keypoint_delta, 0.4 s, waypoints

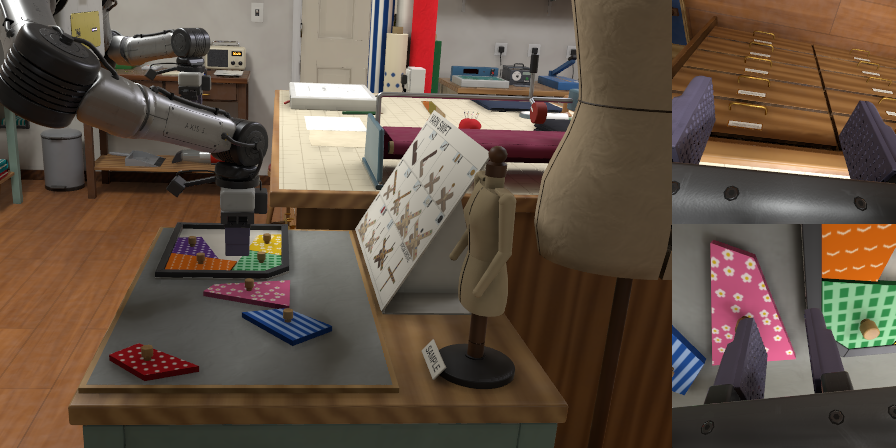R -146 401 1126, 0 100 1, -12 -1 99, 31. L -356 302 1842, 0 100 0, -7 0 100, 94. Base. Camera 482, 1 30 95, 100 -4 0

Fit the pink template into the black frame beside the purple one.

R524514465508499499495499497 L500500500 B500500500
